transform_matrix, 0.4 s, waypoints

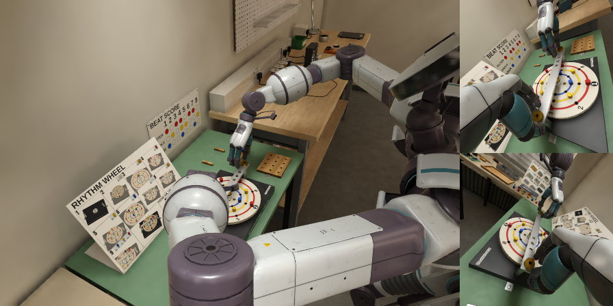R 697 -160 134, 4 -1 -100, 14 99 0, 39, tips 21 30 153, 28 92 155, 9 86 155. L 682 144 134, 0 0 -100, -66 75 0, 36, tips 22 -29 153, 33 -86 154, 9 -86 154. Base. Camera 246 748 923, 39 -70 -60, -89 -46 -4
right matrix: -0.989 0.141 0.035 0.697 0.140 0.990 -0.006 -0.160 -0.036 -0.001 -0.999 0.134; gripper: 0.039; thumb: 0.021 0.030 0.153; index: 0.028 0.092 0.155; middle: 0.009 0.086 0.155
left matrix: -0.751 -0.660 -0.004 0.682 -0.660 0.751 0.000 0.144 0.003 0.003 -1.000 0.134; gripper: 0.036; thumb: 0.022 -0.029 0.153; index: 0.033 -0.086 0.154; middle: 0.009 -0.086 0.154
base: 0.000 0.000 0.000

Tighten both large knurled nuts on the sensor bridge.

right matrix: -0.933 -0.360 -0.002 0.679 -0.360 0.933 -0.004 -0.156 0.003 -0.003 -1.000 0.135; gripper: 0.029; thumb: 0.021 0.029 0.153; index: 0.036 0.072 0.151; middle: 0.009 0.086 0.154
left matrix: -0.379 -0.925 0.003 0.678 -0.925 0.379 0.006 0.145 -0.006 0.000 -1.000 0.136; index: 0.033 -0.087 0.154
base: 0.000 0.000 -0.001
